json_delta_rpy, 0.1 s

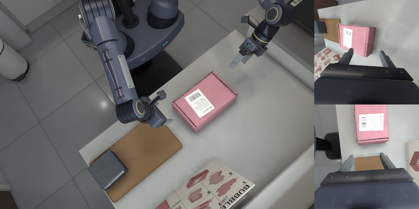R 519 -200 181, 0 43 -90, 100 -1 -1, 80. L 551 166 176, -8 -54 -84, -1 84 -54, 80. Base. Camera 821 -306 1051, -37 12 -92, 61 78 -14

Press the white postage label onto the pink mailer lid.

{"done": true}
